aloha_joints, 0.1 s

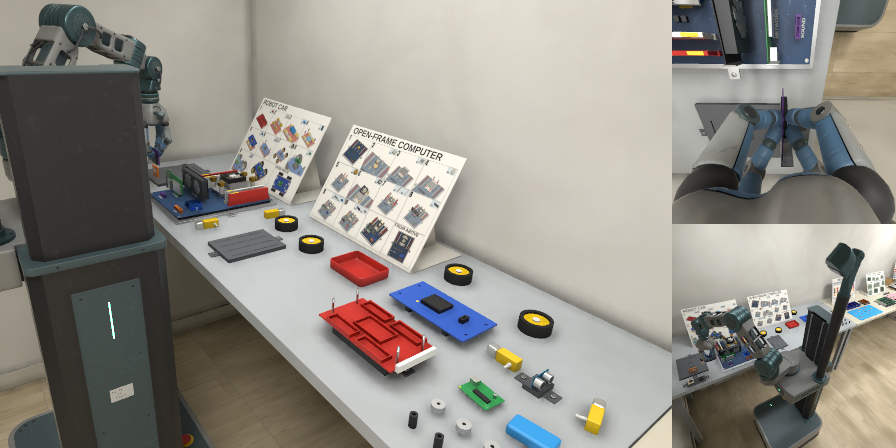R joints -17 74 32 89 -1 58 -102, 460 -315 126, 2 0 -100, 70 72 1, 7, tips 0 -12 156, 14 0 156, 0 14 156, -12 0 156. Torso joints 588. Base. Camera -1130 159 558, 73 -56 -39, -59 -80 5
[-0.292, 1.288, 0.552, 1.561, -0.022, 1.015, -1.778, 0.04, 0.000, -0.012, 0.156, 0.014, 0.000, 0.156, 0.000, 0.014, 0.156, -0.012, 0.000, 0.156, 0.588, 0.000, 0.000, 0.000]

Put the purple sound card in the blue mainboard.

[-0.338, 1.431, 0.426, 1.739, 0.001, 0.979, -1.894, 0.00, 0.000, 0.016, 0.136, -0.027, 0.000, 0.123, 0.000, -0.026, 0.122, 0.026, 0.000, 0.123, 0.588, 0.000, 0.000, 0.000]
